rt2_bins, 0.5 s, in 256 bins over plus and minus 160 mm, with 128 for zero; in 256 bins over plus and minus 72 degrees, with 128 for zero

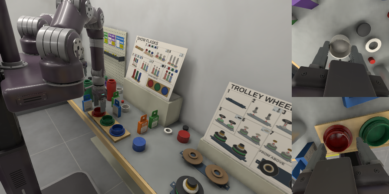R 295 41 68, 0 -1 -100, 0 -100 1, 76. L 419 615 64, 7 8 -99, 76 -65 0, 53. Base. Camera -87 -737 598, 62 63 -46, 75 -66 10

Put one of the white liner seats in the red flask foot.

0 133 50 142 128 128 128 48 128 65 176 128 128 118 124 128 128 128
